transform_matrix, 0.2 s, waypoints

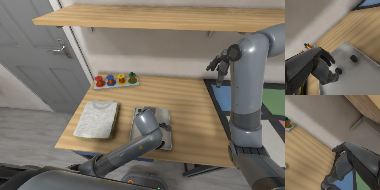R 556 -252 1093, 0 0 -100, 100 0 0, 96, tips 17 -13 122, 29 106 123, 6 107 125, -18 107 121. L 416 11 858, 1 0 -100, -100 0 -1, 36, tips 17 -21 123, 26 -73 125, 6 -73 125, -13 -40 67. Base. Head 9 49. Camera 127 12 1400, 65 10 -75, 15 -99 0
right matrix: 0.000 1.000 0.000 0.556 1.000 0.000 0.000 -0.252 0.000 0.000 -1.000 1.093; gripper: 0.096; thumb: 0.017 -0.013 0.122; index: 0.029 0.106 0.123; middle: 0.006 0.107 0.125; ring: -0.018 0.107 0.121
left matrix: 0.000 -1.000 0.006 0.416 -1.000 0.000 -0.001 0.011 0.001 -0.006 -1.000 0.858; gripper: 0.036; thumb: 0.017 -0.021 0.123; index: 0.026 -0.073 0.125; middle: 0.006 -0.073 0.125; ring: -0.013 -0.040 0.067
base: 0.000 0.000 0.000
head: 0.150 0.851

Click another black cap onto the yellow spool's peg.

right matrix: 0.000 1.000 0.000 0.556 1.000 0.000 0.000 -0.252 0.000 0.000 -1.000 1.092
left matrix: -0.002 -1.000 0.004 0.416 -1.000 0.002 -0.003 0.010 0.003 -0.004 -1.000 0.856; gripper: 0.035; ring: -0.013 -0.041 0.066
base: 0.000 0.000 -0.001
head: 0.153 0.851
